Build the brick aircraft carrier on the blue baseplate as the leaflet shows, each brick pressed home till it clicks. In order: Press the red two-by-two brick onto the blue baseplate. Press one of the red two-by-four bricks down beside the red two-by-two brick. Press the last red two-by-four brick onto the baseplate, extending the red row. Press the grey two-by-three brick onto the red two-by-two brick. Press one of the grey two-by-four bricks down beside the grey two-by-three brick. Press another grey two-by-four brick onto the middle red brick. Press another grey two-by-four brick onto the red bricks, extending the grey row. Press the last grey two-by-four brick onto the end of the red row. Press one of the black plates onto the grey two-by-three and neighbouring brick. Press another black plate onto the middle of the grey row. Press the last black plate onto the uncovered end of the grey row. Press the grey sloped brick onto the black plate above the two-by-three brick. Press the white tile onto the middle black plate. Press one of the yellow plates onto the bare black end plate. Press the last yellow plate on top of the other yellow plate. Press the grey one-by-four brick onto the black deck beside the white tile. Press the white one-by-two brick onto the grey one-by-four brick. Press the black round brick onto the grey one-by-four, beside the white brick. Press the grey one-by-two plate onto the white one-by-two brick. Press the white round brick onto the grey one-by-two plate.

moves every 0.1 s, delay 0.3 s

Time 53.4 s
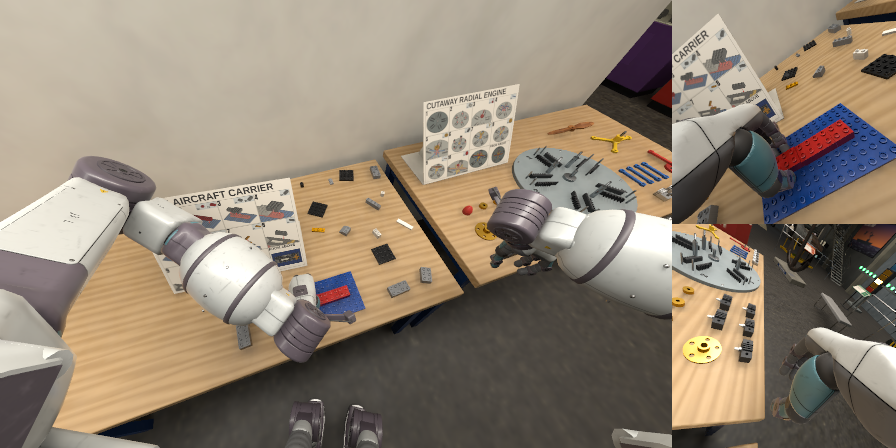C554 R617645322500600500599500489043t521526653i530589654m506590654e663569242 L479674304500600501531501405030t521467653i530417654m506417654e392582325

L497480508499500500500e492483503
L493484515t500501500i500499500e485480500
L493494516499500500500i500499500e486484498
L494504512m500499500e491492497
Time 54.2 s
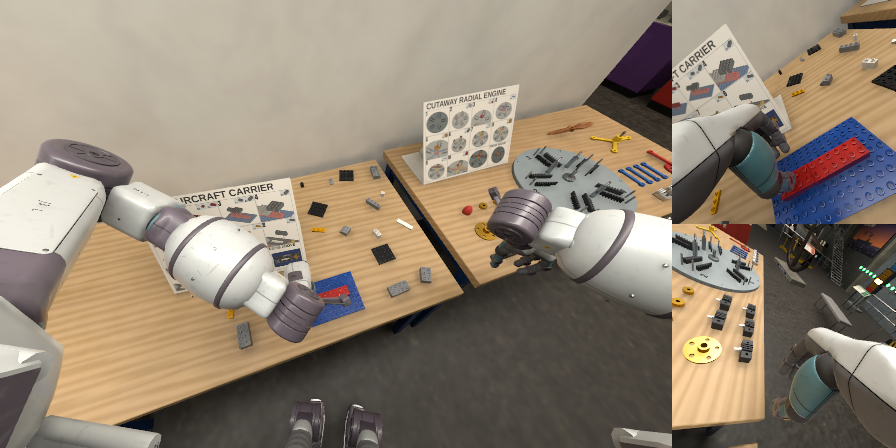C554 R617645322500600500599500489043t521526653i530589654m506590654e663569242 L477668310500600499531499405035t521469653i530415655m506414654e387574325

L499519498t501501501
L498521498t502503502e498518492
L497522500t503506503e497522490
L496520501t503508503e499522491
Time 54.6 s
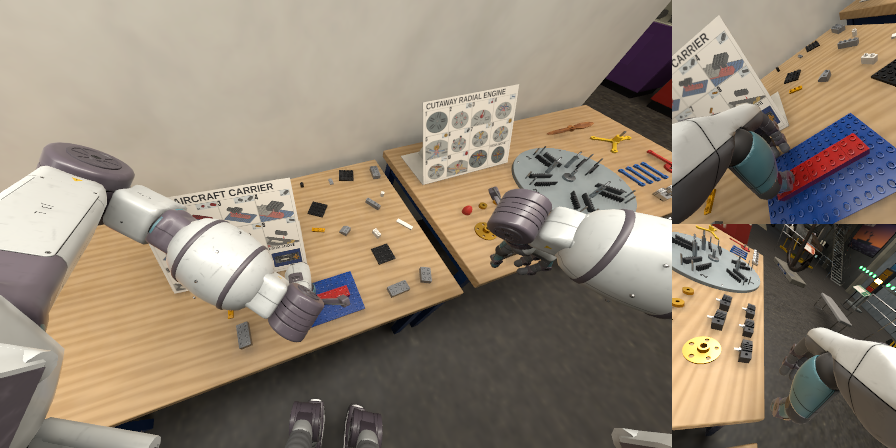C554 R617645323500600500599500489043t521526653i530589654m506590654e663569243 L477671310501600498531498405032t519466651i530414655m506414654e386575326

L497513502t503510504e502515496
L498505503t503511504e505508500
L499497503t503512504e506502503
R500499501 L500490501t502511502e504499503
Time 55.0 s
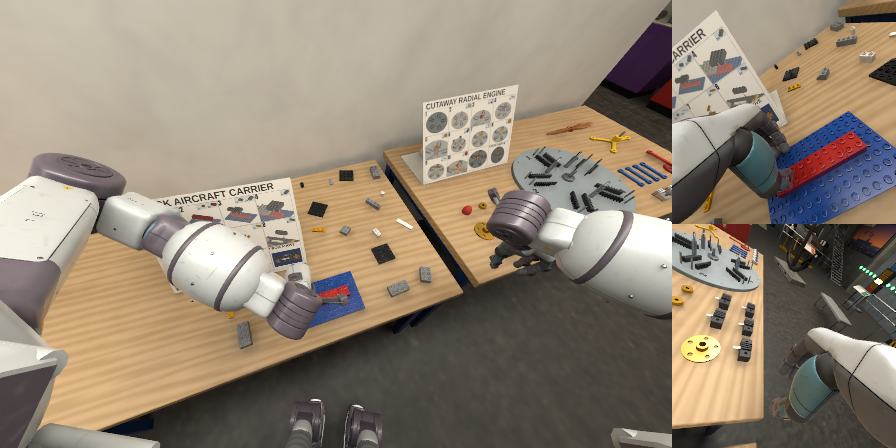C554 R617646322500600500599500489043t521526653i530589654m506590654e663569243 L477671310502600496531496405030t521465652i530414655m506414654e382578322

L501490500t501507501e503498502
Lt500500499e503499501
Lt499495499
Lt498494498
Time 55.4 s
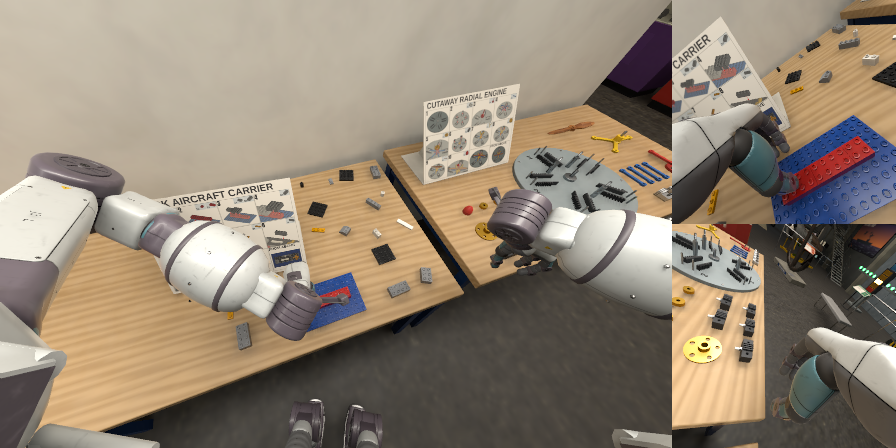C554 R616645322500600500599500489043t521526653i530589654m506590654e663569242 L476668310501600499531499405042t523477655i530414655m506414654e383577322

hold
Lt499497499
R496500500 L499496501500503500500t500502500i499496500m500497500
R489497501 L498488505500508500500t500506500i499492500m500493500
